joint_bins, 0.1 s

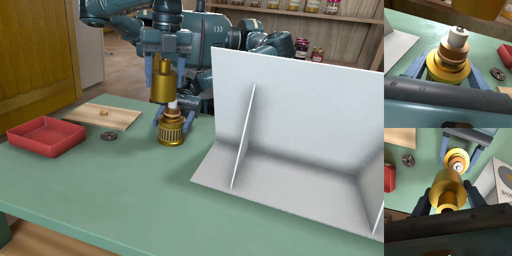R joints 109 26 -90 69 -77 104 -142, 542 -155 177, 0 -1 -100, -13 99 -1, 62. L joints 97 -1 -118 101 9 -72 -65, 523 -132 52, 90 -36 -25, -37 -93 0, 74. Torso joints 261. Base. Camera 1154 -183 364, -88 15 -45, 13 99 9

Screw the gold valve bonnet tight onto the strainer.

128 127 130 134 130 129 123 124 128 128 128 128 128 128 128 146 128 128 128 128
